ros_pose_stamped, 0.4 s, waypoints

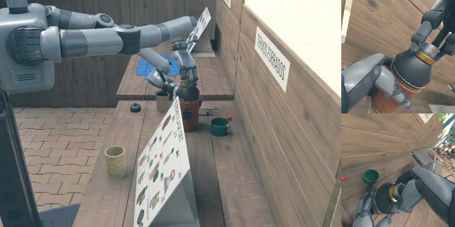R 651 -58 213, -1 2 -100, 4 -100 -2, 54, tips 16 9 123, 26 79 124, 6 81 124, -14 42 56. L 652 -49 112, -10 -93 -37, -99 11 0, 96, tips 17 12 122, 29 -105 124, 6 -100 126, -17 -97 122. Base. Camera 176 -1299 750, 27 85 -46, 95 -31 -1
right_pose: {position: {x: 0.6513, y: -0.0582, z: 0.2130}, orientation: {x: -1.000, y: -0.022, z: 0.003, w: 0.011}}
right_gripper: {position: 0.0543}
right_thumb: {thumb_x: 0.0159, thumb_y: 0.0092, thumb_z: 0.1234}
right_index: {index_x: 0.0265, index_y: 0.0790, index_z: 0.1245}
right_middle: {middle_x: 0.0056, middle_y: 0.0811, middle_z: 0.1241}
right_ring: {ring_x: -0.0135, ring_y: 0.0423, ring_z: 0.0562}
left_pose: {position: {x: 0.6522, y: -0.0487, z: 0.1125}, orientation: {x: 0.551, y: -0.616, z: 0.376, w: 0.419}}
left_gripper: {position: 0.0960}
left_thumb: {thumb_x: 0.0171, thumb_y: 0.0125, thumb_z: 0.1220}
left_index: {index_x: 0.0289, index_y: -0.1047, index_z: 0.1240}
left_middle: {middle_x: 0.0056, middle_y: -0.1000, middle_z: 0.1255}
left_ring: {ring_x: -0.0171, ring_y: -0.0969, ring_z: 0.1219}
base: {forward: 0.0000, left: 0.0000, turn_left: 0.000}

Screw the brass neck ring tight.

right_pose: {position: {x: 0.6517, y: -0.0571, z: 0.2112}, orientation: {x: -1.000, y: -0.024, z: 0.004, w: 0.013}}
right_gripper: {position: 0.0679}
right_thumb: {thumb_x: 0.0159, thumb_y: 0.0041, thumb_z: 0.1234}
right_index: {index_x: 0.0276, index_y: 0.0886, index_z: 0.1244}
right_middle: {middle_x: 0.0056, middle_y: 0.0904, middle_z: 0.1241}
right_ring: {ring_x: -0.0135, ring_y: 0.0408, ring_z: 0.0623}
left_pose: {position: {x: 0.6518, y: -0.0493, z: 0.1124}, orientation: {x: 0.553, y: -0.615, z: 0.375, w: 0.418}}
left_gripper: {position: 0.0836}
left_thumb: {thumb_x: 0.0194, thumb_y: -0.0213, thumb_z: 0.1265}
left_index: {index_x: 0.0300, index_y: -0.0900, index_z: 0.1277}
left_middle: {middle_x: 0.0046, middle_y: -0.0879, middle_z: 0.1258}
left_ring: {ring_x: -0.0200, ring_y: -0.0937, ring_z: 0.1219}
base: {forward: 0.0005, left: 0.0000, turn_left: 0.000}
